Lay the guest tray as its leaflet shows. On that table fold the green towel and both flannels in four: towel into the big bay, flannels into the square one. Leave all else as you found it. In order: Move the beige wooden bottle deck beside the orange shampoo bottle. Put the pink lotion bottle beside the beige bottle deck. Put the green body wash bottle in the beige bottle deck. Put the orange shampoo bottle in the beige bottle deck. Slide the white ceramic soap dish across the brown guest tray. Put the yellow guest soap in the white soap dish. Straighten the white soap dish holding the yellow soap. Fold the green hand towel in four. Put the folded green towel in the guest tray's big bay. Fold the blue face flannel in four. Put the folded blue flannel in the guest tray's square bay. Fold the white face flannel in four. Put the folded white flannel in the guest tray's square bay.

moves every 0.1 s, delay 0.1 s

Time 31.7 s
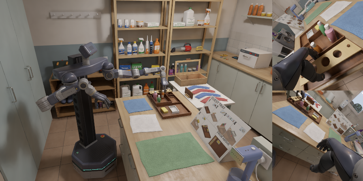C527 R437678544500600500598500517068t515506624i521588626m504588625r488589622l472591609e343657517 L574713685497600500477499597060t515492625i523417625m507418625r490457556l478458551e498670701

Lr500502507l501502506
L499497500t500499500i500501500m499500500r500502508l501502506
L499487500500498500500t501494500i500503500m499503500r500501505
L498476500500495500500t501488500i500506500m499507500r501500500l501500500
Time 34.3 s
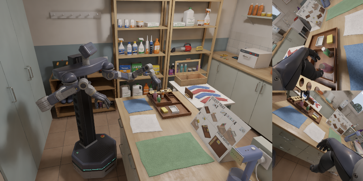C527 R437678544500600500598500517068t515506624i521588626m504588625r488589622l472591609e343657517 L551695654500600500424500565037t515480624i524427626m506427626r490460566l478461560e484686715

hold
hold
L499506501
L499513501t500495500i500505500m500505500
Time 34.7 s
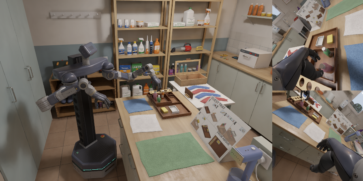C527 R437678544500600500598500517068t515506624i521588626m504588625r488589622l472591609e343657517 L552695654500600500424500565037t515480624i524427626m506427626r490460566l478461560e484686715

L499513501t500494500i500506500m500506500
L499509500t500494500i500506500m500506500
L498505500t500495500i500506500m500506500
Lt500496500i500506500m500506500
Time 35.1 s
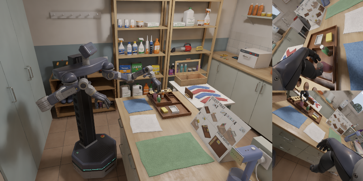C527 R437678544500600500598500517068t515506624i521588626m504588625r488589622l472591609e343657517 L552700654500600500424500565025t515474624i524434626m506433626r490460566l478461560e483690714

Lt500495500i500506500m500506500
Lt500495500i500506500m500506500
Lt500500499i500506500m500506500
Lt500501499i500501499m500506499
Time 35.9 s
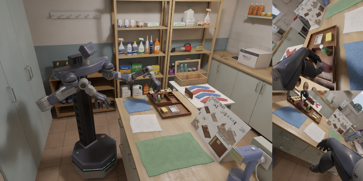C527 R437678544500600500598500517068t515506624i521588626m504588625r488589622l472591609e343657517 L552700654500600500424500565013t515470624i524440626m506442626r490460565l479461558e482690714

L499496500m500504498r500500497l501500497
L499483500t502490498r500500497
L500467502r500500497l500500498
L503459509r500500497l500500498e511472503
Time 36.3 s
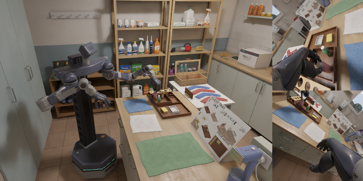C527 R437678544500600500598500517068t515506624i521588626m504588625r488589622l472591609e343657517 L552695654500600500424500565013t515469624i524440626m506442625r490460561l479460555e484689714

L508461517t501489497i498507498m500505498l500500498e509471504
L517476530t501487496i498508497r500499497l500499498e504480504
L524492540t502486495i498509497m500506497l500499498e500489504
L530499543t502486496r500499498e501490502
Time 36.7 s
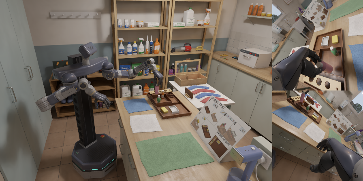C527 R437678544500600500598500517068t515506624i521588626m504588625r488589622l472591609e343657517 L558683664500600500424500565013t515469625i524440626m507442625r490459558l479460553e487678716

L534500541r500499498l500499499e505486498
L537500536l500499499e511482491
L538500531e514478486
L532503524r499498499
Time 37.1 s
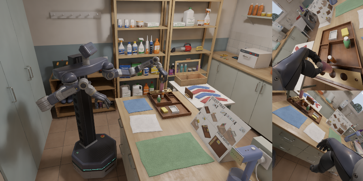C527 R437678544500600500598500517068t515506624i521588626m504588625r488589622l472591609e343657517 L574683682499600499424500565013t515469624i524440626m507442625r490458556l478459551e490671715

L522507517
L511505509
hold
hold
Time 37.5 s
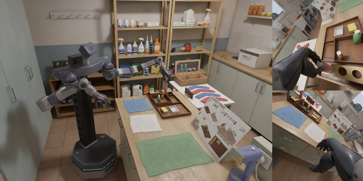C527 R437678544500600500598500517068t515506624i521588626m504588625r488589622l472591609e343657517 L582686688499600500424500565013t515469624i524440626m507442625r490457556l478458551e494665710

hold
hold
hold
L498500500499500500500
L497501500498500500500
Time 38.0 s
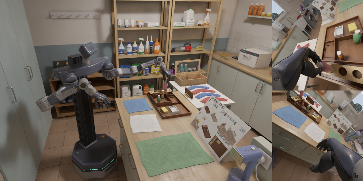C527 R437678544500600500598500517068t515506624i521588626m504588625r488589622l472591609e343657517 L582685688500600500424500565013t515469624i524440626m507442625r490457556l478458551e494665710

L498503500
L498505500
L498506500
L498506500
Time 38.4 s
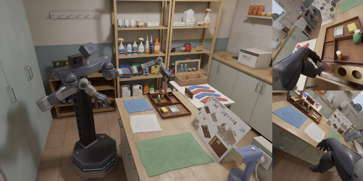C527 R437678544500600500598500517068t515506624i521588626m504588625r488589622l472591609e343657517 L582687688500600498424501565013t515469624i524440626m507442625r490457556l478458551e494667710

hold
hold
L499498500
hold
L499501499
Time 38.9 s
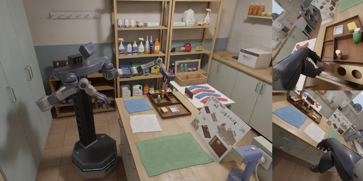C527 R437678544500600500598500517068t515506624i521588626m504588625r488589622l472591609e343657517 L582689688500600498424501565013t515469624i524440626m507442625r490457556l478458551e493668710

L498513499
L498525500
L499523501
L499515500t501489497i499506498m499504498
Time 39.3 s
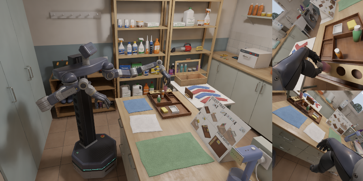C527 R437678544500600500598500517068t515506624i521588626m504588625r488589622l472591609e343657517 L582696688500600498424501565013t515469624i524440626m507442625r490457556l478458551e493672710

L498506499t500496499i500502499m500501499
L498501499t500501500i500499500m500499500
L498499500t500502500i500498500m501498500
Lt500503500i499497500m500497500
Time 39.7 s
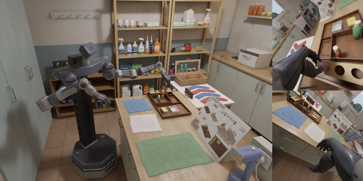C527 R437678544500600500598500517068t515506624i521588626m504588625r488589622l472591609e343657517 L582700688500600498424501565014t515470625i525439626m507441625r490457556l478458551e492675710

Lt500504500i500496500m500496500
Lt500510500i500489500m500487500r500502504l500501504
Lt500507500i500490500r500501503l500501503
Lm500492500r500502507l501502506
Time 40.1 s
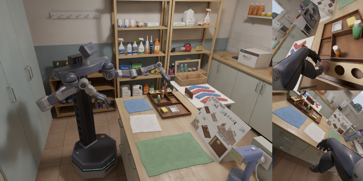C527 R437678544500600500598500517068t515506624i521588626m504588625r488589622l472591609e343657517 L582700688500600498424501565025t515475625i524434626m507435625r490457556l478459552e492675710

Li499498500r500501504l500501503
Lr500500504l500500503
Lr500500502l500500502
Lr500500502
Lr500500502
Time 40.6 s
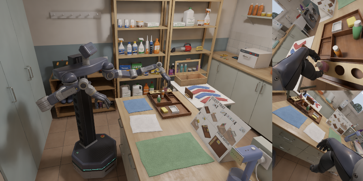C527 R437678544500600500598500517068t515506624i521588626m504588625r488589622l472591609e343657517 L582700688500600498424501565037t514479625i523427626m507427625r490459564l478460558e492675710

Lr500500502l501500501
Lr500501501
Lr500501501
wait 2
L498486498
L496475494e502487501
L490480480e499495503
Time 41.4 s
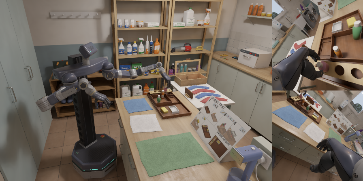C527 R437678544500600500598500517068t515506624i521588626m504588625r488589622l472591609e343657517 L582698688500600498424501565037t514479625i523427626m507427625r490460566l479461559e492674710

L484492467
L481499461
L481502460
L482502461500500500500
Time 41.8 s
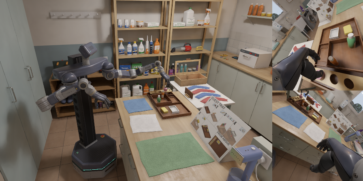C527 R437678544500600500598500517068t515506624i521588626m504588625r488589622l472591609e343657517 L576693675500600498424501565037t515479625i523427626m507427625r490460566l479461559e491676711

L482501461
L481501461e502506494
L481502460501500500500e503503494
L482502460
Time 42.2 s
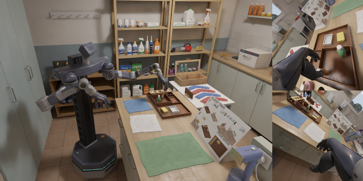C527 R437678544500600500598500517068t515506624i521588626m504588625r488589622l472591609e343657517 L569694658500600499424501565037t515479625i523427626m507427625r490460566l479461559e491681709

L482502461
L482501461
L483501464
L489501478
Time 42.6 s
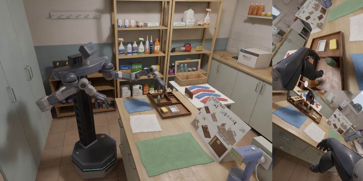C527 R437678544500600500598500517068t515506624i521588626m504588625r488589622l472591609e343657517 L561695640500600500424500565037t515479625i523427626m507427625r490460566l479461559e493683704

L495500494500501500500
L499499501
L500499501500500500500
hold
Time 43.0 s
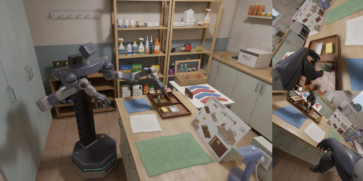C527 R437678544500600500598500517068t515506624i521588626m504588625r488589622l472591609e343657517 L558696634500600500424500565037t515479625i523427626m507427625r490460566l479461559e494684702

hold
L499506501
L499512501t500495500i500506500m500504500e497505502
L500513501t500494500m500505500e497505502
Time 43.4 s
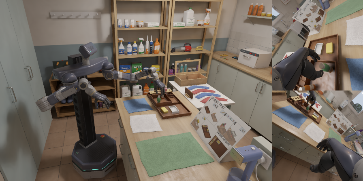C527 R437678544500600500598500517068t515506624i521588626m504588625r488589622l472591609e343657517 L558697634500600500424500565037t515479625i523427626m507427625r490460566l479461559e494684702

L499510501i500507500m500505500
L499505500t500495500i500507500m500505500
Lt500495500i500507500m500505500
Lt500495500i500507500m500505500
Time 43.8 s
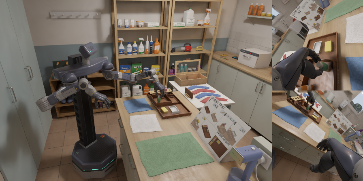C527 R437678544500600500598500517068t515506624i521588626m504588625r488589622l472591609e343657517 L559702634500600500424500565024t515473625i523435626m507433625r490460566l479461559e493686703

Lt500495500i500507500m500505500
Lt501500500i500502499m500505500
Lm500505500
Lt501500499m500505500
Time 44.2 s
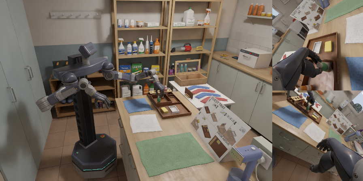C527 R437678544500600500598500517068t515506624i521588626m504588625r488589622l472591609e343657517 L559702634500600500424500565016t514471625i524440627m507439625r490460566l479461559e493686703

Lt500496499i500502499m500501499
Lt500491498i499504499m499501499r500500499
Lt500486497i499506499m499503498r500500497l500500497
L499497501t501486496i499507498m499505497
